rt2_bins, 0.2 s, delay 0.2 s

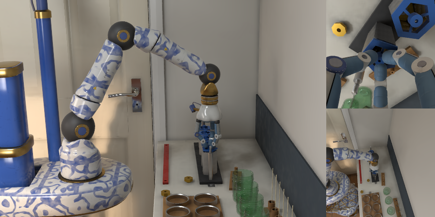R 506 84 121, -1 -2 -100, 99 14 -1, 8, tips 0 -13 146, 10 5 146, -10 6 147. Base. Camera 361 -1640 720, -1 97 -26, 100 0 -3

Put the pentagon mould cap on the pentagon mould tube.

0 128 128 128 128 128 128 255 128 128 128 128 128 128 128 128 128 128 128 128
